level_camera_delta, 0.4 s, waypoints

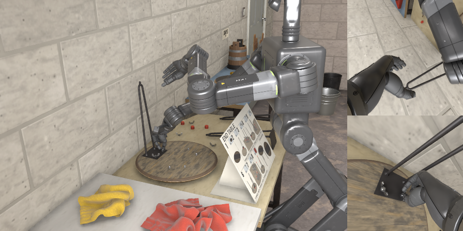R -92 774 1529, 9 99 10, -74 0 67, 0, tips 6 40 121, 17 57 124, 7 43 72, -10 40 64, -21 40 57. L -52 445 1520, -82 57 2, -14 -16 -98, 81, tips 15 2 124, 21 -95 125, 4 -94 125, -12 -95 122, -28 -96 107. Base. Camera 818, -2 37 93, 100 4 0

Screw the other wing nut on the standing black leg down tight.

R502500501501523500503t509495503i498504501m500500500r500500500l500500501 L500500500500500500499t500500500i500499500m500501500r500500500l500500500 B500500500
